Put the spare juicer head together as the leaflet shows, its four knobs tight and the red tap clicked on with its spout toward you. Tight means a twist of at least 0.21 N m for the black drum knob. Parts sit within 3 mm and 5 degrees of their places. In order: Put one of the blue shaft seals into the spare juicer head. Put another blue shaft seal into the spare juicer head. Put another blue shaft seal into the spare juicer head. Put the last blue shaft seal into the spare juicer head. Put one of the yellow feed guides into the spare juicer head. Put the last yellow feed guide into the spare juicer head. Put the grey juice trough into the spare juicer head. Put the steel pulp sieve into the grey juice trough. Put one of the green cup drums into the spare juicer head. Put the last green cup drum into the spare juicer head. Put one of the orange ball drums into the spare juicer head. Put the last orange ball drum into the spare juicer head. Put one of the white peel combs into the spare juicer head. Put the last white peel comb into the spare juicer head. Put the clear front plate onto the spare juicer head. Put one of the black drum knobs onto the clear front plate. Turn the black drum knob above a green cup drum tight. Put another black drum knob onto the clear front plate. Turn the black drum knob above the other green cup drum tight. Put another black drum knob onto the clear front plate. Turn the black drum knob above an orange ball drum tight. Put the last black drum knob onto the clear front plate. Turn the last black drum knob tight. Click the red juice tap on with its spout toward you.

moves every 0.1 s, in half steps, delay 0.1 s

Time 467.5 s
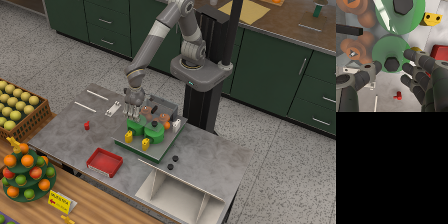C545 R469837581500600499481499402041t500467676i530531678m500531678r470531678e521702634

R500500500501394501500
R500500500501396499500
R499500501500398500500
R499500501500398500500
R501500501500426500500
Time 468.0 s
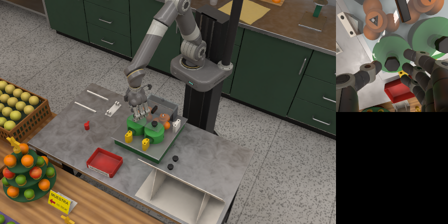C545 R469837581500600500574500432041t500467676i530531678m500531678r470531678e517702637

R500500500500468500500
R500500500
hold
Rt500501500i500499500m500498500r500499500
R500504500t500509500i500491500m500490500r500491500
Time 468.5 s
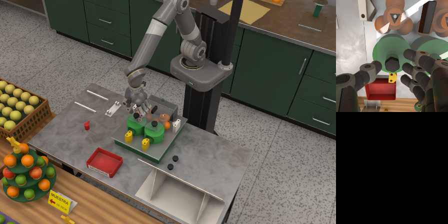C545 R469837581500600500588500452041t500467676i530531678m500531678r470531678e517702638

R500510500t500512500i500488500m500487500r500488500
R500514500500502500500t500512500i500488500m500487500r500488500
R500512500500504500500t500501499i500500499m500499499r500500499
R500510500500508500500t500507496i500500498m500495497r500500498
R500510500500514500500t500513494i500498498m500491496r500498498
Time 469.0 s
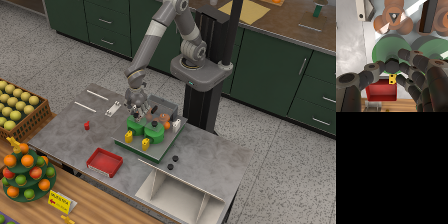C545 R469839581500600500586500449027t500474676i530521677m500525678r470522677e516703637

R500506500500540500500t500516493i500494498m500490496r500495498
R500504500500578500500t500516494i500493498m500488496r500494498
R501504499500600500500t500515495m500487497r500495499
R503504497500604500500m500486497
R503504497500606500500i500499500
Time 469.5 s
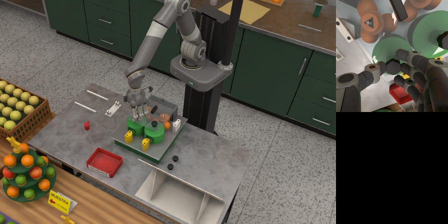C545 R469840581500600500532500405025t500478674i530515675m500526678r470515675e518703634

R500504497500606500500i500499500m500485496
R500504497500606500500t500515495r500499500e520504478
R499504496500606500500
R499504496500606500500
R497504497500608500500
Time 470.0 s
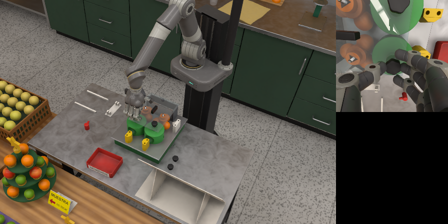C545 R469840581500600500436500423025t500478674i530514675m500525678r470514675e524704630

R497504497500610500500
R496504499500610500500
R496504499500610500500
R496504499500612500500
R494504500500612500500e525510471
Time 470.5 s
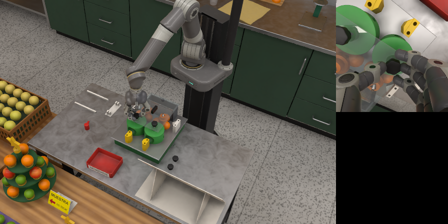C545 R470840581500600500402500518025t500478675i530514675m500525678r470514675e529705625

R494504500500610500500
R496504501500610500500
R494504503500612500500
R496504504500612500500
R496504504500610500500
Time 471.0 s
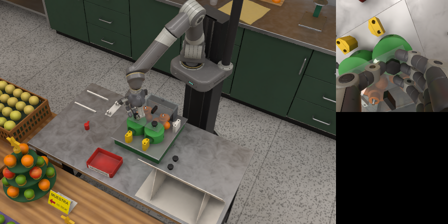C545 R469840580500600500467500594025t500477675i530514675m500525678r470514675e536708617

R497504506500610500500
R499504504500612500500e539526460
R500504506500612500500
R500504506500610500500
R501504504500612500500
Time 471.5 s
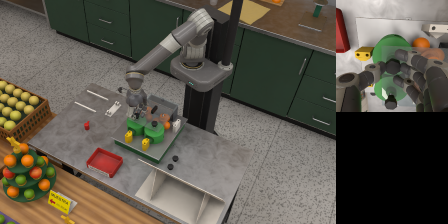C545 R469840581500600500566500575025t500477675i530514675m500525678r470514675e546715607

R501504504500612500500
R503504503500604500500
R503504503500576500500
R503504503499554499500
R503504503499546499500
